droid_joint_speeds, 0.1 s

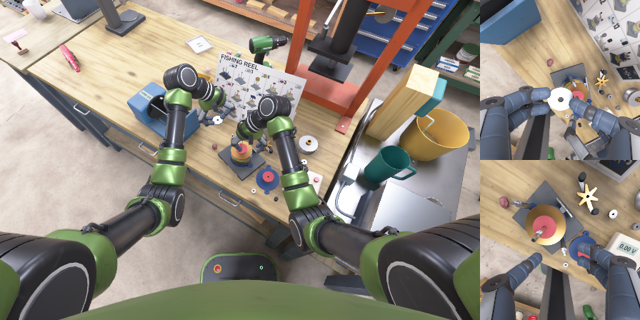R joints -14 14 96 38 -98 111, 533 -47 1058, 1 -2 -100, 4 -100 2, 53, tips 0 -36 145, 12 34 147, -12 34 146. L joints -8 24 91 39 -93 124, 616 69 1122, 2 -6 -100, 28 -96 7, 24, tips 0 21 128, 12 -20 131, -12 -21 131. Torso joints 816. Base. Camera 100 -1 1802, 46 -1 -89, -2 -100 0

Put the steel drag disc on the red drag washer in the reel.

[0.24, -0.44, 0.73, 0.08, -0.22, 0.16, 0.57, 0.000, 0.000, 0.000, 0.000, 0.000, 0.000, 0.000, 0.000, 0.000, -0.36, -0.17, 0.13, -0.10, 0.25, 0.19, 0.93, 0.000, 0.000, 0.000, 0.000, 0.000, 0.000, 0.000, 0.000, 0.000, 0.000, 0.000, 0.000, 0.00]
